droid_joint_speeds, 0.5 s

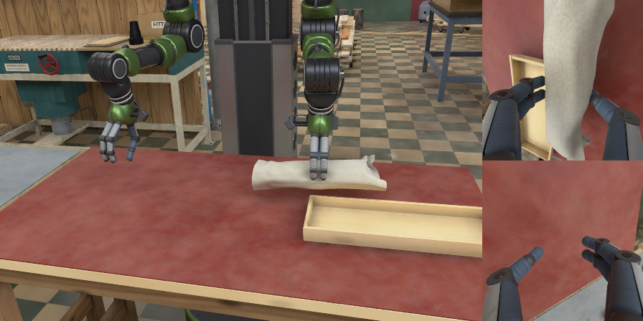R joints 11 -20 112 0 -112 -1, 339 -269 102, 35 -6 -94, 92 -16 35, 59, tips 0 -39 146, 12 38 146, -12 37 147. L joints 9 -22 112 -1 -112 -3, 319 257 92, 31 3 -95, -94 -11 -31, 55, tips 0 39 145, 12 -33 147, -12 -32 147. Torso joints 805. Base. Camera 1288 367 559, -87 -27 -41, -28 96 -5

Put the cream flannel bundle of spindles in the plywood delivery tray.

[0.00, 0.00, 0.00, 0.00, 0.00, 0.00, 0.53, 0.000, 0.000, 0.000, 0.000, 0.000, 0.000, 0.000, 0.000, 0.000, 0.54, 0.41, -0.36, -0.25, 0.00, -0.67, 0.68, 0.000, 0.000, 0.000, 0.000, 0.000, 0.000, 0.000, 0.000, 0.000, 0.000, 0.000, 0.000, 0.000]
